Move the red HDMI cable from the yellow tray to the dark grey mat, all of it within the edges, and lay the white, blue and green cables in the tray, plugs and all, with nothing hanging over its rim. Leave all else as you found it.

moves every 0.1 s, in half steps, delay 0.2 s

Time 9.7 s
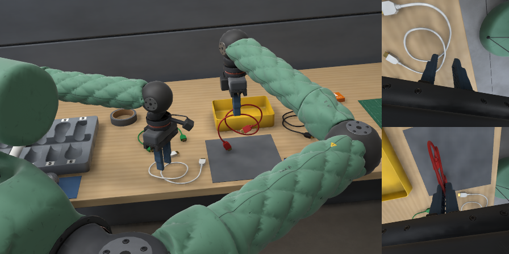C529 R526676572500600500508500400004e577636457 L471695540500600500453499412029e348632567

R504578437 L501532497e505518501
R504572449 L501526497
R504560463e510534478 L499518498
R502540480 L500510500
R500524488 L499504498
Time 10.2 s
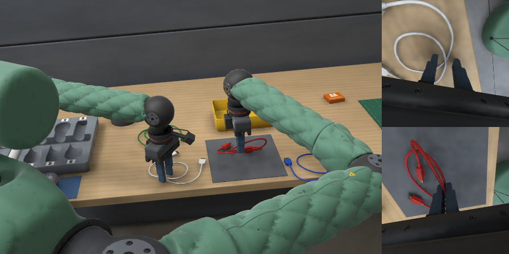C529 R527699557500600500508500400004e585649445 L471705540500600500452500412029e349637567

R498508497 L501502497
hold
hold
hold
R501498497500500500530 L501502497500500500471
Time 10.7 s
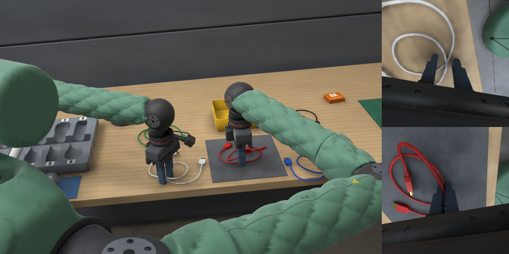C529 R528705555500600500507500400004e586651443 L471707540500600500452500412029e349638567

hold
hold
hold
hold
hold
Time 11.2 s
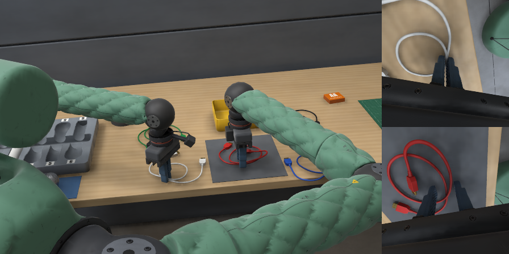C529 R528705555500600500507500400034e586651443 L471707540500600500452500412004e349638567

R499488498 L501498497
R499476498 L502492499
R503454498 L504478502
R509430495 L504460507
R525424487500498500500e508466493 L507442512
R549442480500494500500 L509426515
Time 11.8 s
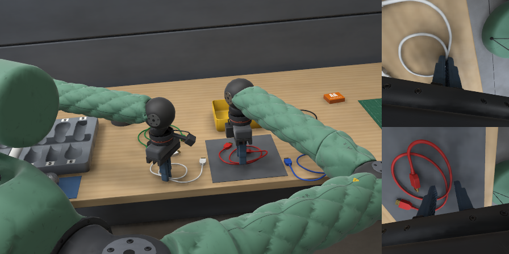C529 R528701555500600500507500400034e586650443 L472705541500600500452500412004e349637567

R575464474499490498500 L513414518
R596486466497488499500 L515404521
R607498462497488499500e526500450 L517396525e521458499
R609502461497488499500e524498451 L516394527e522450498
R606498463497486499500e522498454 L518398531500498500500
